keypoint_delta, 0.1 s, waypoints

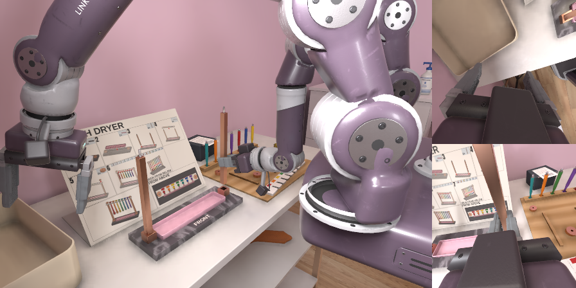R 23 346 786, -71 31 64, 67 0 74, 15. L -277 237 389, -26 97 3, 95 25 18, 94. Base. Camera 486, 0 35 94, 100 1 0

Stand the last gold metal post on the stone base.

R499511500511501511491500488 L501500502498500500499499499 B500500500
